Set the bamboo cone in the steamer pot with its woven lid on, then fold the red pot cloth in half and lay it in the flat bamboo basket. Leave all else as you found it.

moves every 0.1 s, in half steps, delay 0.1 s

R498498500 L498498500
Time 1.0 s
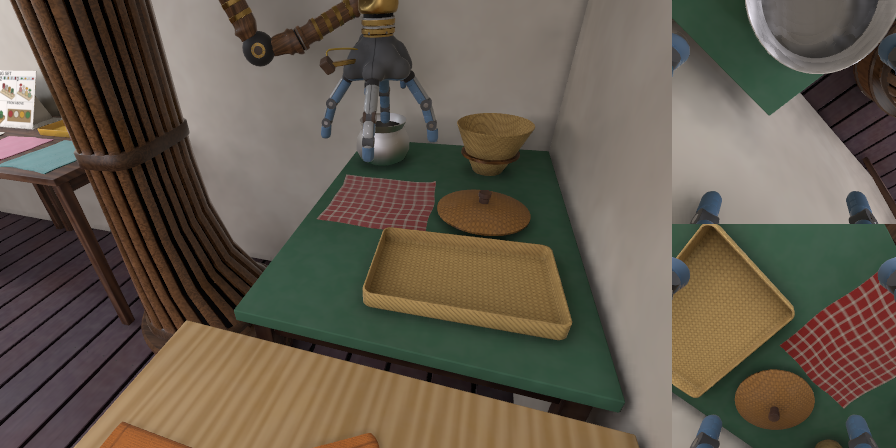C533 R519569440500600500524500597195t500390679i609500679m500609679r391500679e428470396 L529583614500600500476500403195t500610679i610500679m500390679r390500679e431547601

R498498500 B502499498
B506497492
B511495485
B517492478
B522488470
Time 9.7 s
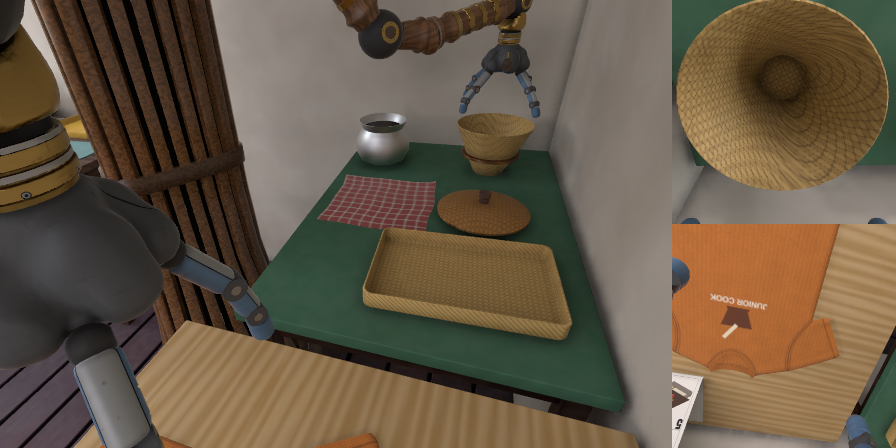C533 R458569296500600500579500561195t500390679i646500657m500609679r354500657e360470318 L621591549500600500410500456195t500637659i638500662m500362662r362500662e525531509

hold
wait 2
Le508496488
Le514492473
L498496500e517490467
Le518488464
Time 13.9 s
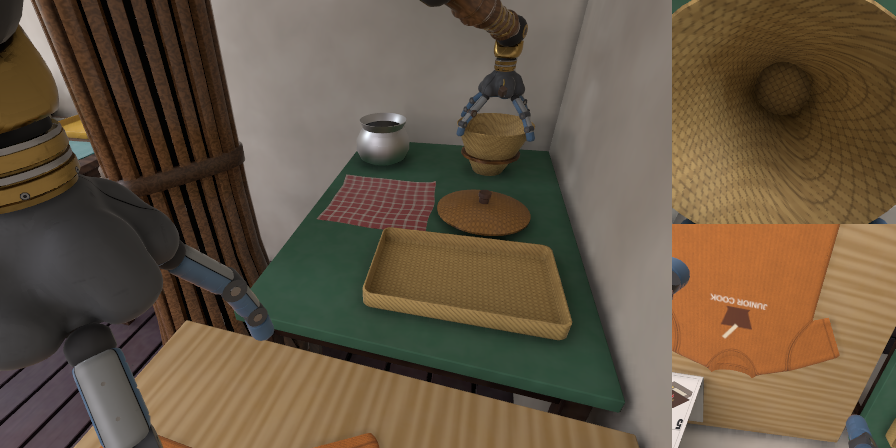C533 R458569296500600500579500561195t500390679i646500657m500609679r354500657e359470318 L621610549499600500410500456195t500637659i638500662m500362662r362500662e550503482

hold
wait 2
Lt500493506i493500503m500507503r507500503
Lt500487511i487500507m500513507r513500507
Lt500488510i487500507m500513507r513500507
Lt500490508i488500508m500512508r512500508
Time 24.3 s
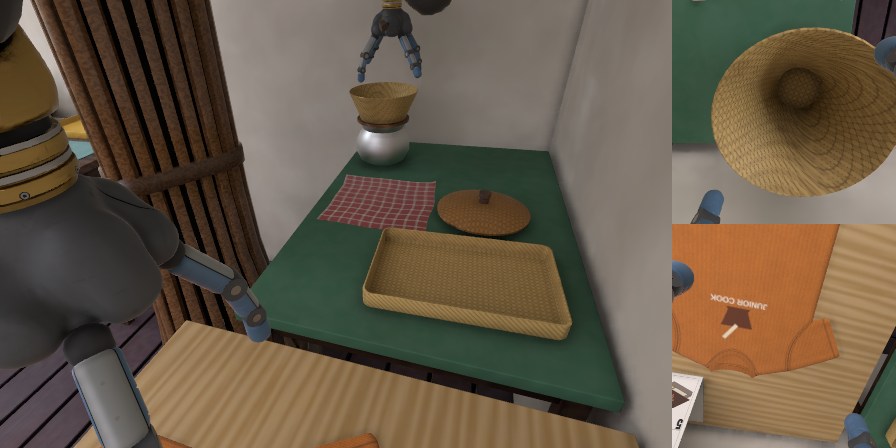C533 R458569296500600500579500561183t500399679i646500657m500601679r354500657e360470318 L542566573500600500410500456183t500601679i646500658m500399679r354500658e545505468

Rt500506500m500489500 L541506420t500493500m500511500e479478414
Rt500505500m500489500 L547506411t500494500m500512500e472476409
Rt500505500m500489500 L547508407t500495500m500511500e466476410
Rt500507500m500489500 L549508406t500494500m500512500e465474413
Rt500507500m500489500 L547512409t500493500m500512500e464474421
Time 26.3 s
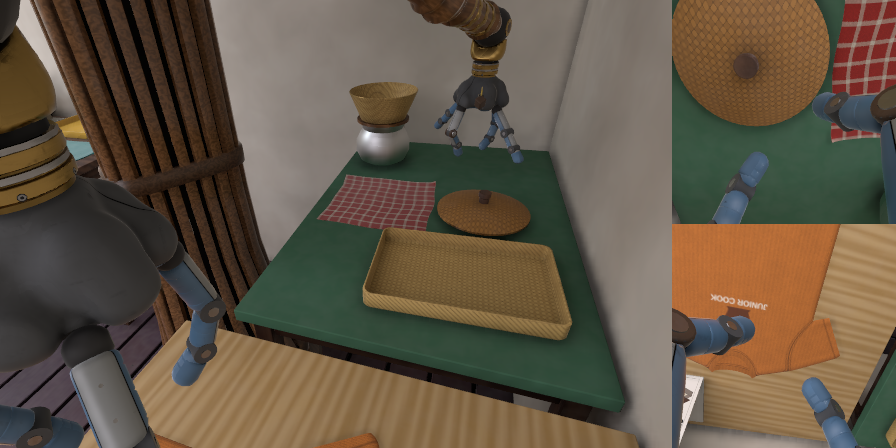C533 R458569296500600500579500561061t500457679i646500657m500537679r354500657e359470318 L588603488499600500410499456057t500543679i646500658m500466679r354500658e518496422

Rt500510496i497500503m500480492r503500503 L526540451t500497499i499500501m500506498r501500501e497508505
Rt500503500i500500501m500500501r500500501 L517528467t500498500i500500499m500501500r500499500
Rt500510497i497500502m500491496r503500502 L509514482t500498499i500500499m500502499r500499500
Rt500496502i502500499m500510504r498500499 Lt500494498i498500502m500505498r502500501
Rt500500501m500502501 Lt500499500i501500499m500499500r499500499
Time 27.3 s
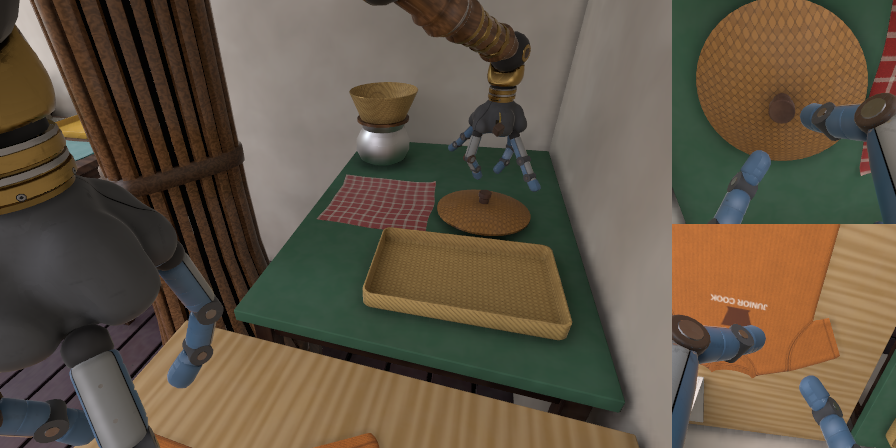C533 R458569296500600500579500561051t500464679i646500658m500535679r354500658e359470318 L594611478500600500410500456046t500533679i641500662m500468679r357500660e517498422

Lr499500499
hold
hold
L498506502
L498518502
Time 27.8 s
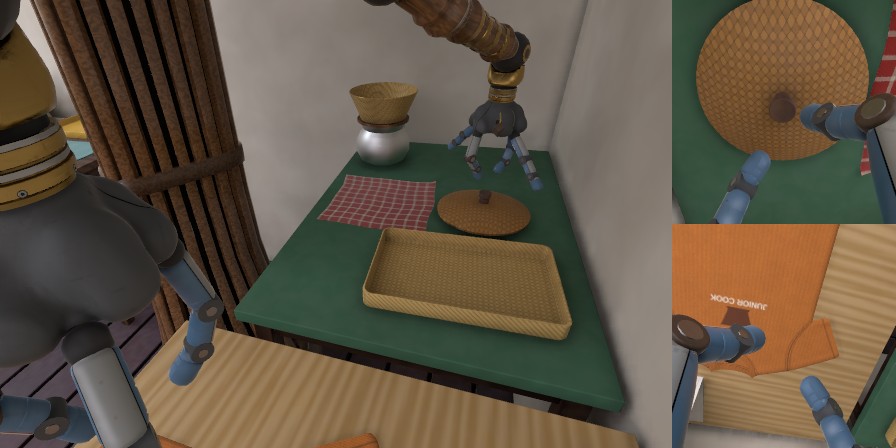C533 R458569296500600500579500561052t500464679i646500658m500535679r354500658e359470318 L594611478500600500410500456046t500533679i646500658m500467679r354500658e517498423

L498534502
L500544502
L500544502e505518517
L498538502
L498534502
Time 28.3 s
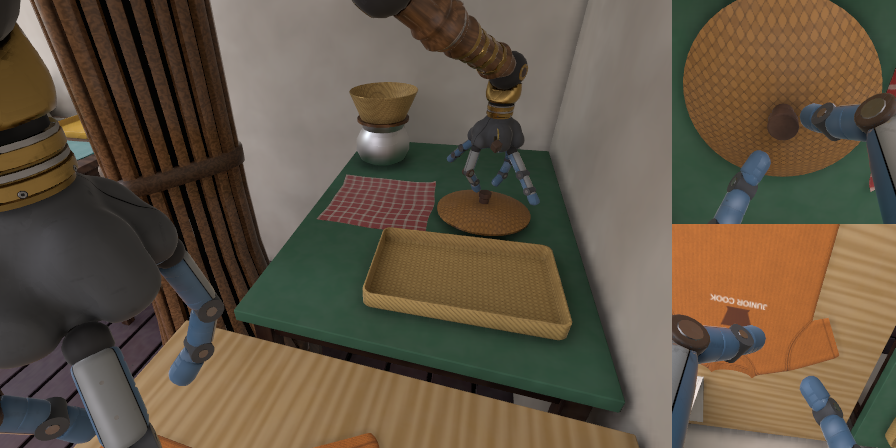C533 R458569296500600500579500561052t500464679i646500658m500535679r354500658e359470318 L594623478499600500410500456046t500533679i646500658m500467679r354500658e518503427

L498532500
L498526500
L498520502
L498510502
hold
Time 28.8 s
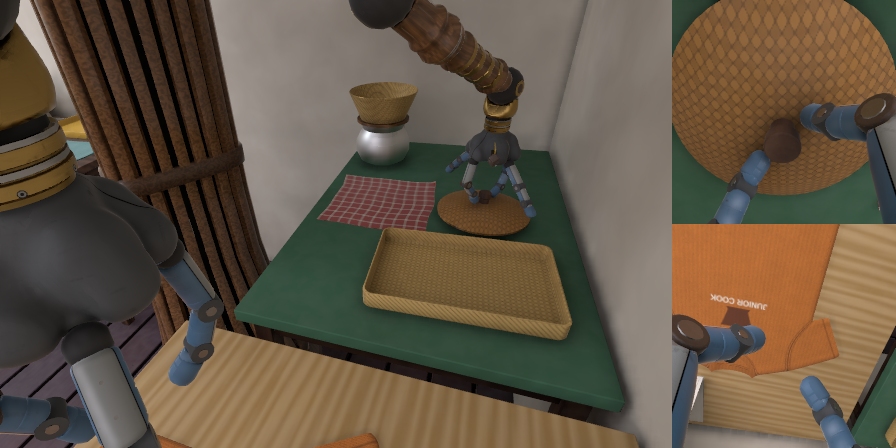C533 R458569296500600500579500561052t500464679i646500658m500535679r354500658e359470318 L594630478500600500410500456046t500533679i646500658m500467679r354500658e518507431

hold
Lt500498500m500503500
Lt500495500m500505500
hold
Lt500495500m500505500
Lt500495500m500505500
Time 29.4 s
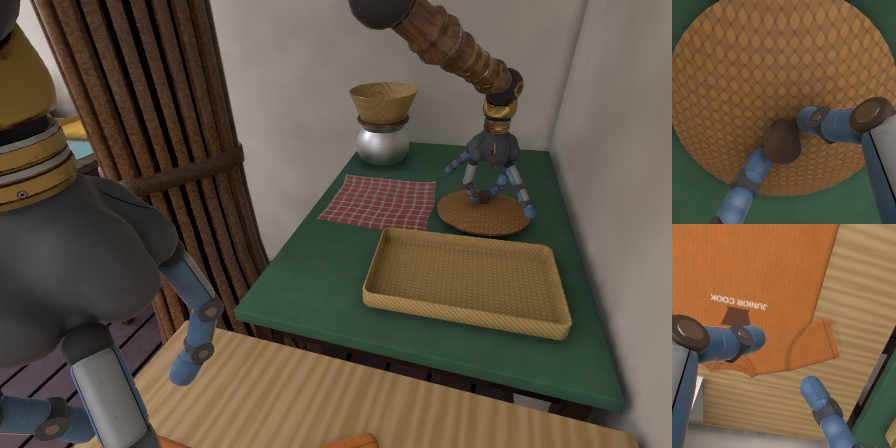C533 R458569296500600500579500561052t500464679i646500658m500535679r354500658e359470318 L594630478500600500410500456036t500528679i646500658m500472679r354500658e518507431

Lm500505500
Lt500495500m500506500
Lt500495500m500506500
Lt500498499m500504498
Lt500494496i498500502m500510494r504500503
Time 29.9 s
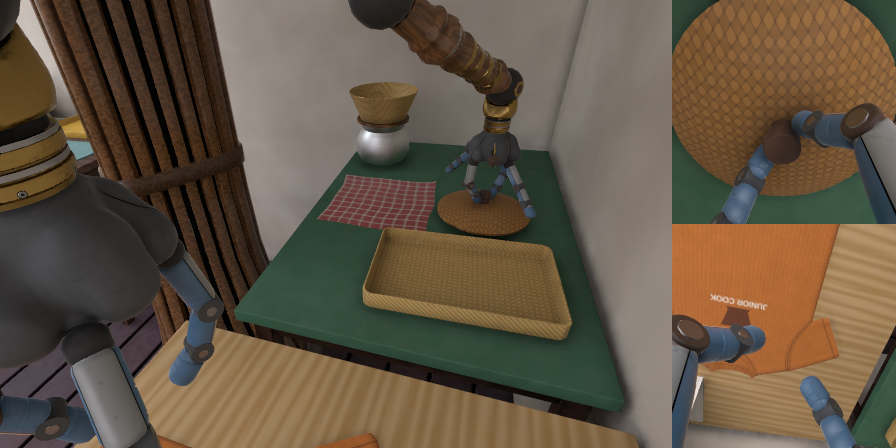C533 R458569296500600500579500561052t500464679i646500658m500535679r354500658e359470318 L594630478500600500410500456026t500523680i646500658m500477680r354500658e518507431

L500500502t500490494i494500506m500516490r507500506
Lt500488493i492500507m500517490r508500506
Lt500490495i492500506m500514493r508500506
Li492500506r508500506
Li492500506r508500505
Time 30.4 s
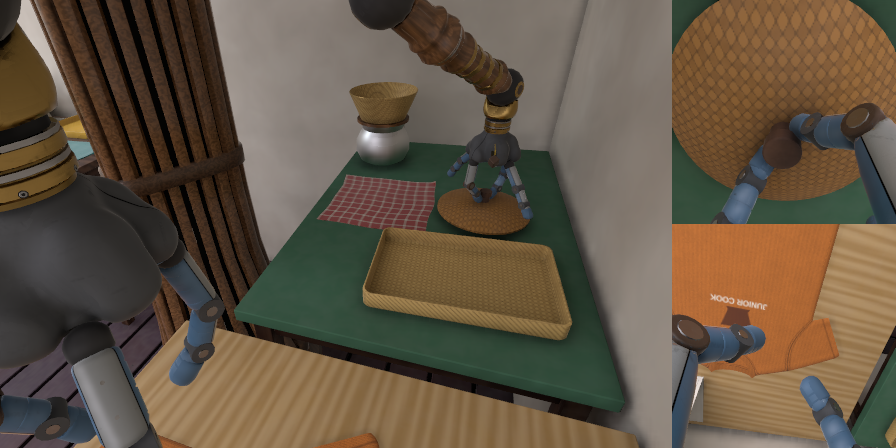C533 R458569296500600500579500561052t500464679i646500658m500535679r354500658e359470318 L594630478500600500410500456020t500521677i636500666m500481677r365500666e518507431

Li492500505r508500505
Li492500505r508500505
L498496502i494500504r508500505
L496484503i493500504r509500505
L496470503r509500504e502484487
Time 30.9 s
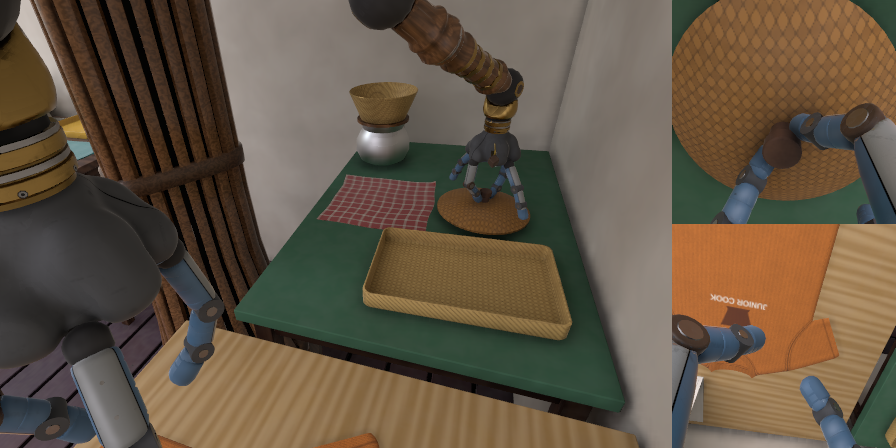C533 R458569296500600500579500561052t500464679i646500658m500535679r354500658e359470318 L594629479500600500410500456020t500521677i626500673m500481677r377500673e518506430

L495446507i497500501r507500504e502472477
L492422514i497500501r505500502e499466470
L487408520i497500501e499462468
L483404529i495500502e499462472
R496498503 L478406538e502464477
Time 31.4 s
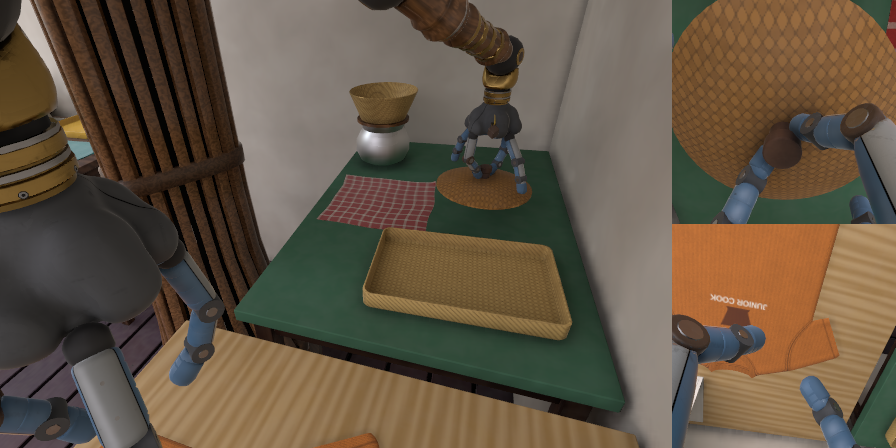C533 R458569296500600500579500561052t500464679i646500658m500535679r354500658e359470318 L592608483501600500410501456020t500521677i619500676m500481677r385500677e517497422

L474410547e505468483
L471414556e510472490
L468420560e513476496
L465426567e516482501
L463430569i498500501e521486506
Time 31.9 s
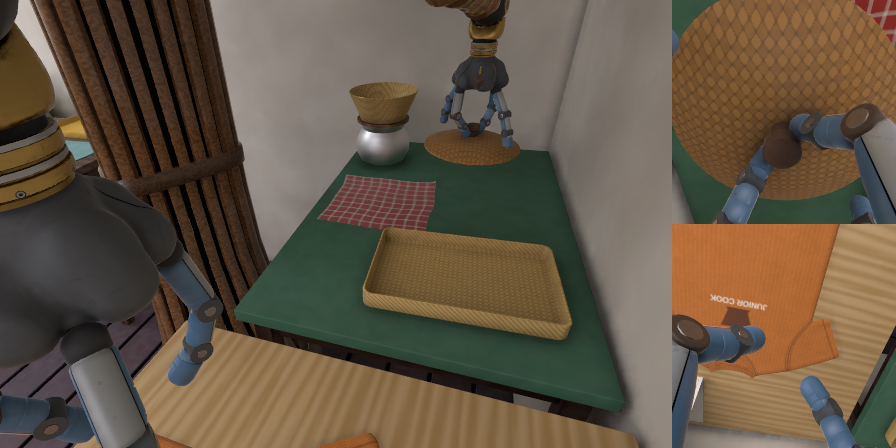C533 R458569296500600500579500561052t500464679i646500658m500535679r354500658e359470318 L584585498501600500410501456020t500521677i617500676m500481678r385500677e520490419

L462432572e524488510
L460434572e527490516
L458438576e530492521
L457446579e533498529
L455456583e537502536
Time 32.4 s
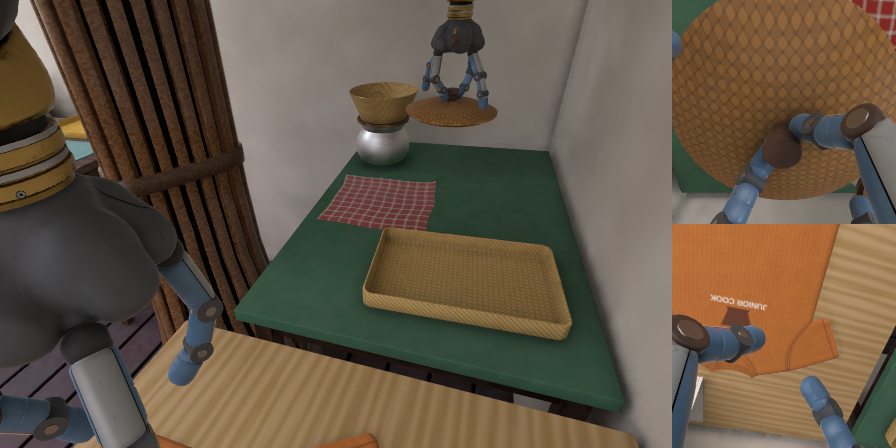C533 R458569296500600500579500561052t500464679i646500658m500535679r354500658e359470318 L573568518501600500410501456020t500521677i615500677m500481678r385500677e528488425

L452466585e538506542
L455474583
L458484576
L469492556
L481496534
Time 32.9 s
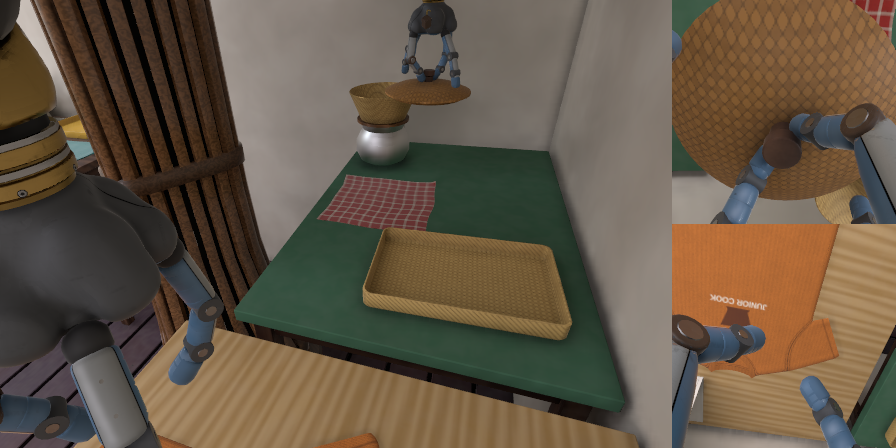C533 R458569296500600500579500561052t500464679i646500658m500535679r354500658e359470318 L561562538500600500410500456020t500521677i615500677m499481678r385500677e537491438

L490498514
hold
hold
hold
L492496514
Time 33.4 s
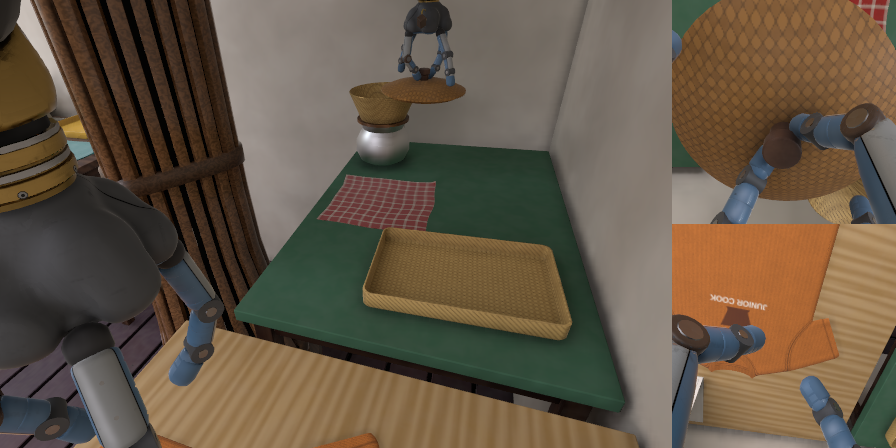C533 R458569296500600500579500561052t500464679i646500658m500535679r354500658e359470318 L560562539500600500410500456020t500521677i615500677m499481678r385500677e538492439

L484498527
L474498547e517506529
L465498565e524512547
L457498579e527518562
L450500586e527522573
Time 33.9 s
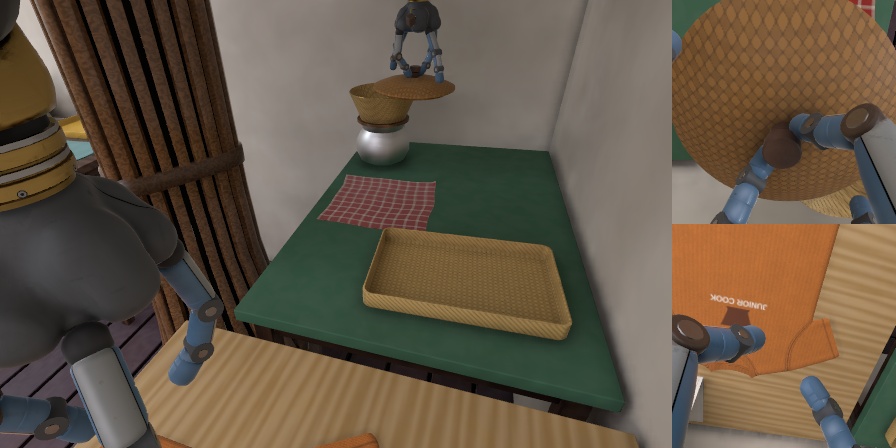C533 R458569296500600500579500561052t500464679i646500658m500535679r354500658e359470318 L553562553500600500410500456020t500521677i615500677m500481678r385500677e544496451

L449498590e526522579
L450498588e522522581
L452498585e518518580
L455498579e515516575
L462502563e508514557
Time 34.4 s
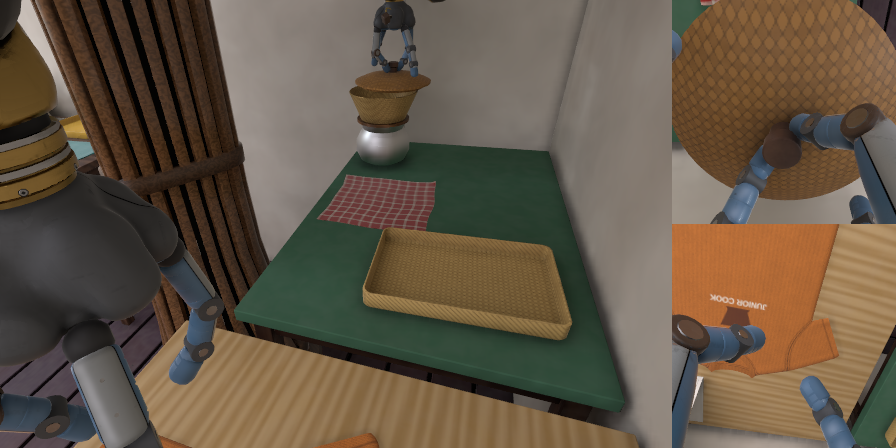C533 R458569296500600500579500561052t500464679i646500658m500535679r354500658e359470318 L541562575500600500410500456020t500521677i615500677m499481678r385500677e549500471

L473508543e502510536
L484512523
L492518510
L494522503
L496522501
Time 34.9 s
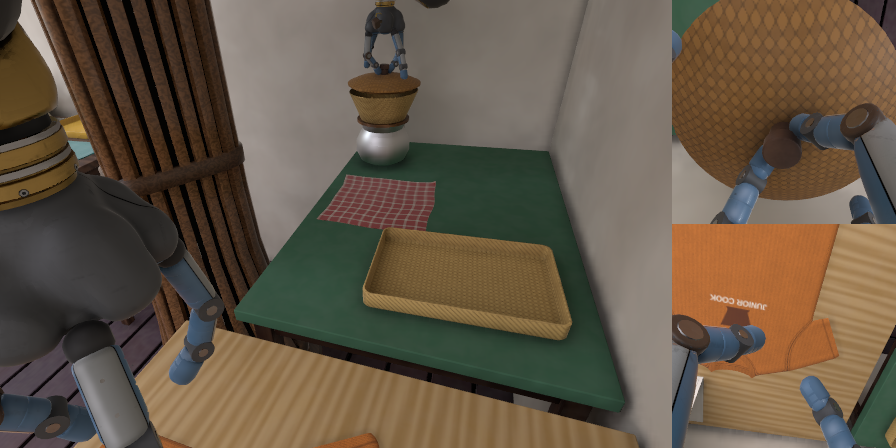C533 R458569296500600500579500561052t500464679i646500658m500535679r354500658e359470318 L536566583500600500410500456020t500521677i615500677m499481678r385500677e550503482

L496520501
L498516500
L498508500
hold
hold
L496500501t500493496m501510495
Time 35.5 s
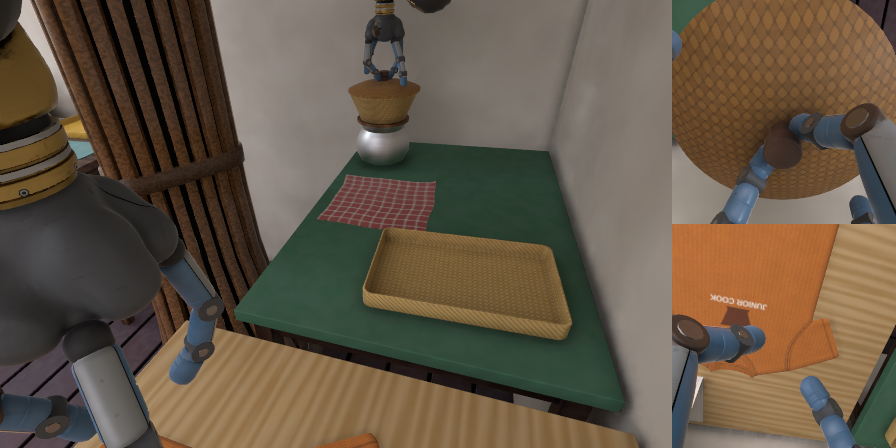C533 R458569296500600500579500561052t500464679i646500658m500535679r354500658e359470318 L536570583500600500410500456020t500521677i615500677m500481677r385500677e548506481

Lt500497499m500503499
Lt500501500m500499500
Lt500502500m500499500
Lt500502500m500498500
Lt500503500m500498500
Lt500507500i507500497m500493500r493500497
Lt500514501i517500491m500485501r481500490
L498500500t500515501i517500491m500483501r480500489
Lt500513501i516500490m500488501r484500490
